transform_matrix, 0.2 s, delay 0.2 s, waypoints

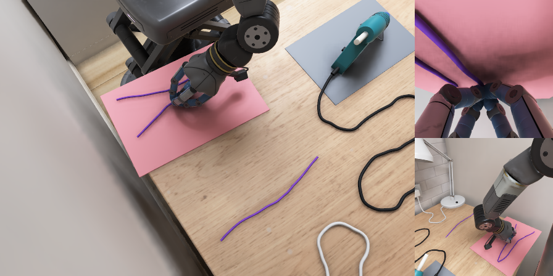R 157 322 903, 63 -19 -75, 72 52 47, 0, tips 0 -5 121, 6 0 122, 0 5 125, -5 0 124. Camera 271 598 1515, -18 -26 -95, -82 57 0
matrix: -0.301 0.716 0.630 0.157 0.832 0.520 -0.193 0.322 -0.466 0.466 -0.752 0.903; gripper: 0.000; thumb: 0.000 -0.005 0.121; index: 0.006 0.000 0.122; middle: 0.000 0.005 0.125; ring: -0.005 0.000 0.124

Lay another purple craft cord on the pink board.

matrix: -0.313 0.710 0.631 0.158 0.830 0.528 -0.183 0.322 -0.463 0.467 -0.754 0.903; thumb: 0.000 0.004 0.116; index: -0.010 0.000 0.111; middle: 0.000 -0.015 0.110; ring: 0.014 0.000 0.110
